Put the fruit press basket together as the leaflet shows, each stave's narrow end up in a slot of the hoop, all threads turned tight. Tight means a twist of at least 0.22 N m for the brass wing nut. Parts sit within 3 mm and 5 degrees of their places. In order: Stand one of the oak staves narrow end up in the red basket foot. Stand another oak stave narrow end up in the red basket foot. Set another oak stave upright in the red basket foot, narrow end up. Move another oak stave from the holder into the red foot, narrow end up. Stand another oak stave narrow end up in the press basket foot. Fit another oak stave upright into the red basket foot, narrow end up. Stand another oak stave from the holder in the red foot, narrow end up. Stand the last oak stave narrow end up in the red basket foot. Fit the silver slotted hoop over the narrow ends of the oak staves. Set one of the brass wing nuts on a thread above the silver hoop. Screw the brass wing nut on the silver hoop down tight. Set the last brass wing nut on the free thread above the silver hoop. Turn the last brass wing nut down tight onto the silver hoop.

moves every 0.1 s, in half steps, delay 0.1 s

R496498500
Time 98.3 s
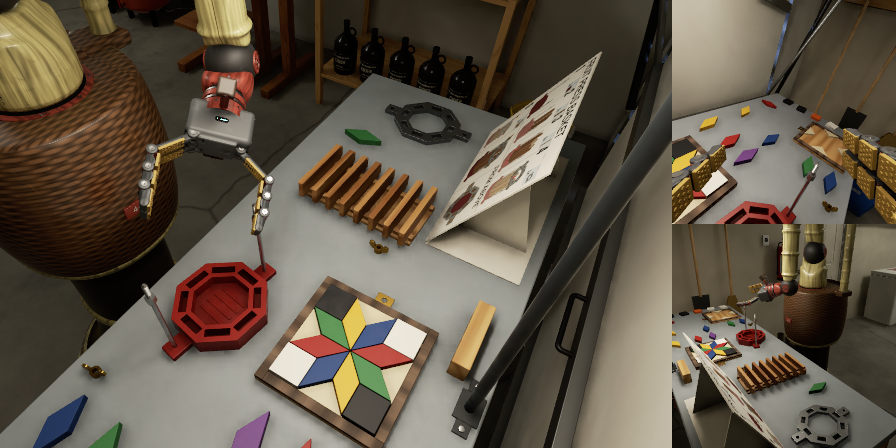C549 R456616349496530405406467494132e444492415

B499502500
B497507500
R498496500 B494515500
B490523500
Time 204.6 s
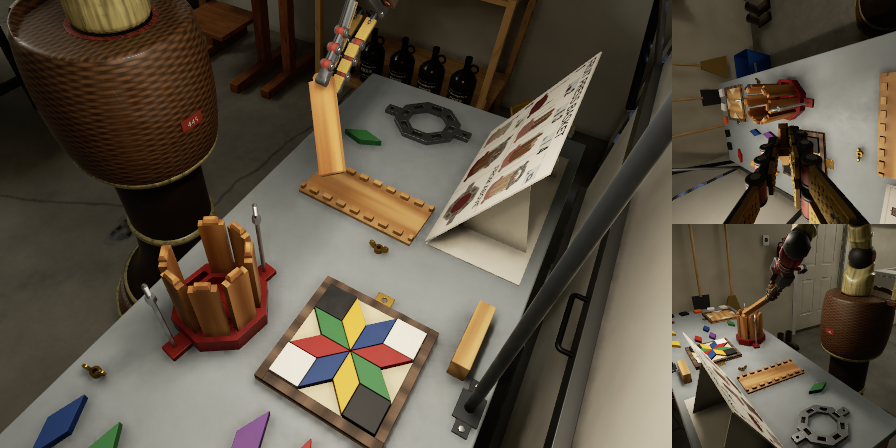C549 R493594407459572444530568567011e446469464

R406466433537448537500
R402478430537446535500
R399488428537444535500
R395494426537444533500
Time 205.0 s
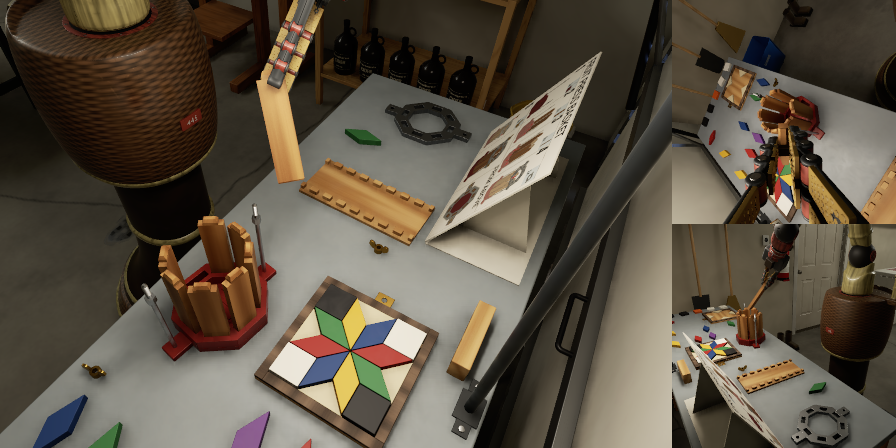C549 R475588392461577449485549586011e431462459

R395498424537444533500
R395500424535444531500
R399506426533444529500
R414520439527452525500
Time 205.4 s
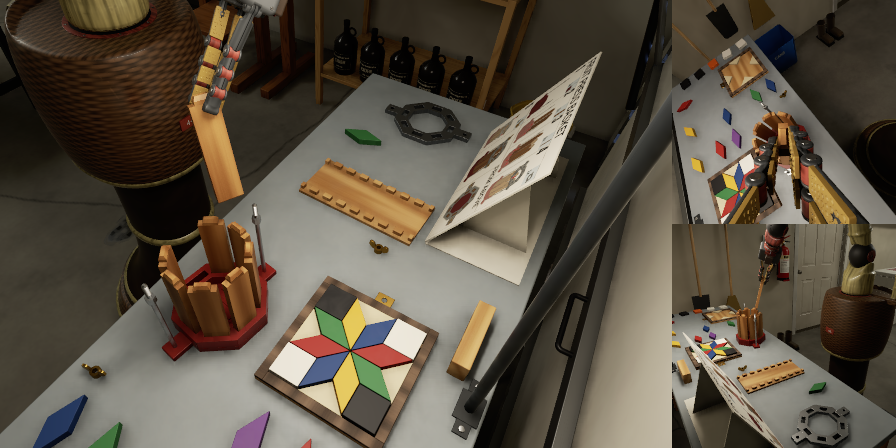C549 R453589377462581455442518580011e419459454

R436540454519464519500
R463566473512478512500
R482586487506488506500
R496598498
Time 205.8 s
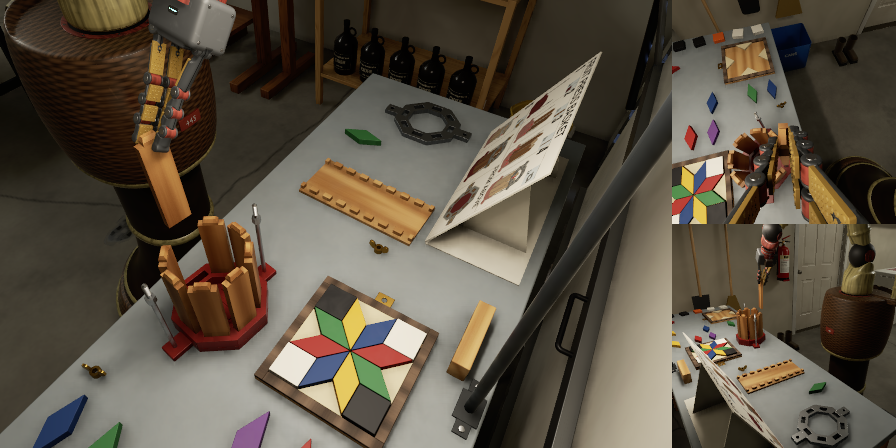C549 R442597368463582457425501566011e420461447

R498600502
R498594504
R500580504
R500558504
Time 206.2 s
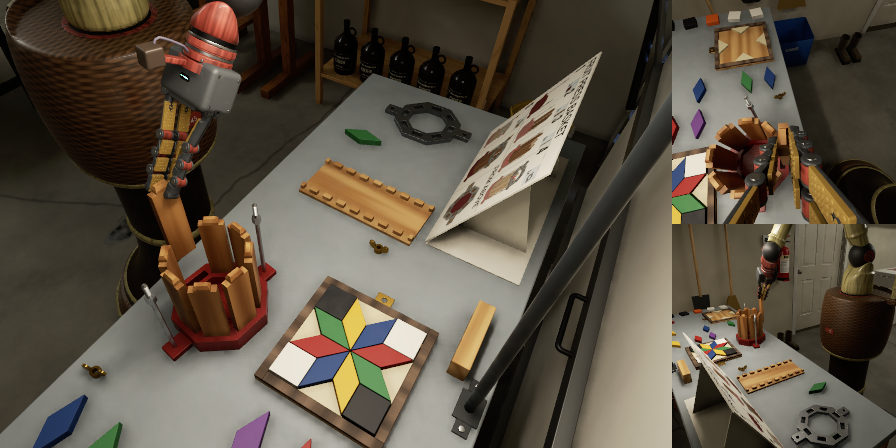C549 R441619367462582457424499565011e431472434

R500534504
R500514502
hold
hold
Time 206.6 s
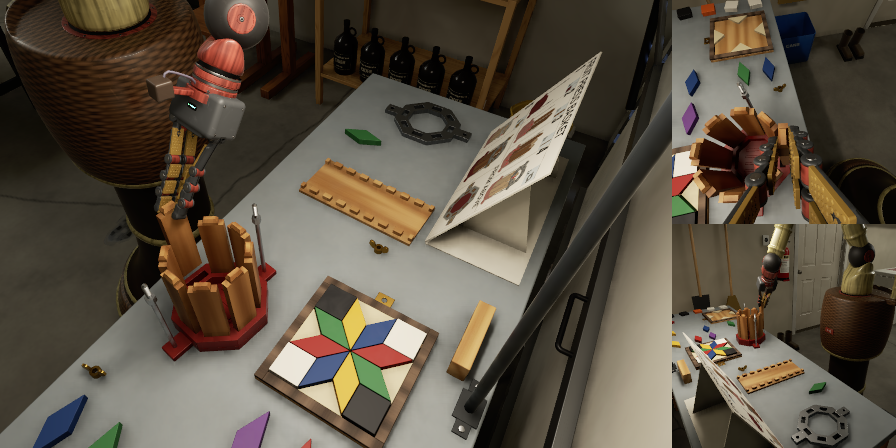C549 R442626368463582457424500565011e434475432

hold
hold
hold
R500496504
hold
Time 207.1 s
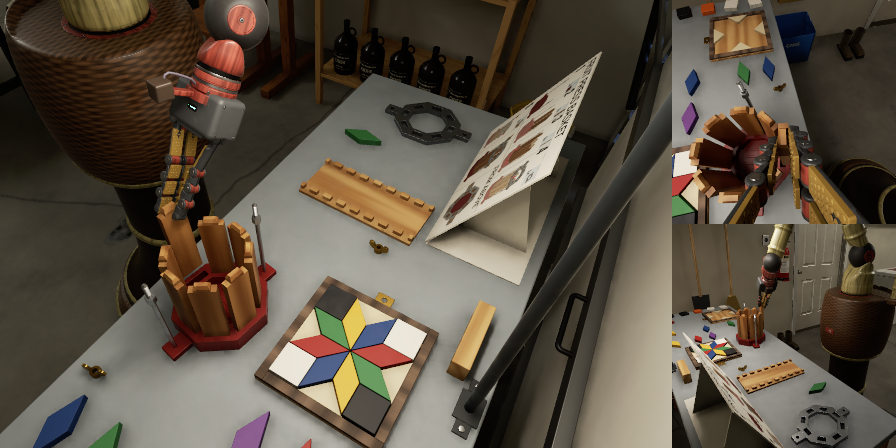C549 R442626368463582457424500565011e434475432

hold
hold
R500500500
R502504500
R504510498
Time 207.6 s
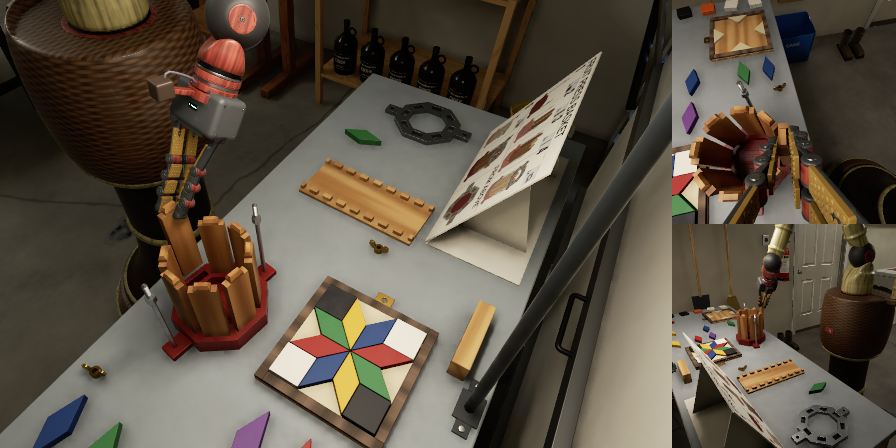C549 R442627368463582457424500565011e435476431

R504514496
R504518496
R502522498
R500524500498500498500
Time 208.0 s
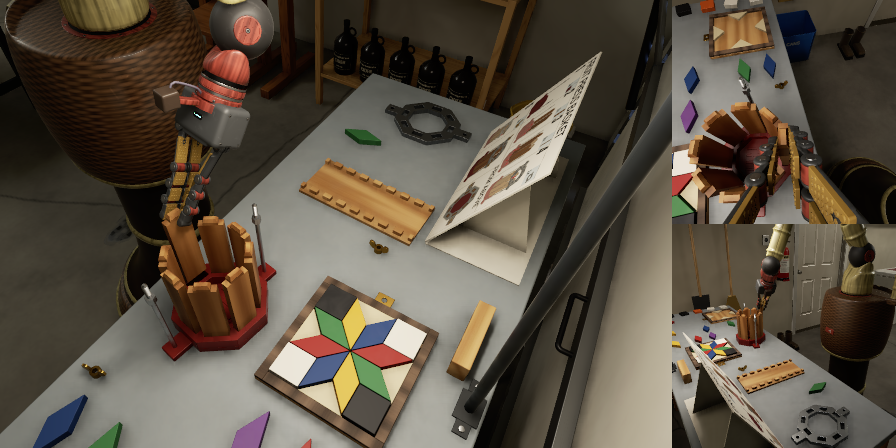C549 R443630367463582457424499565011e437479429

R500524502
R498522502
R498520502
R500514502
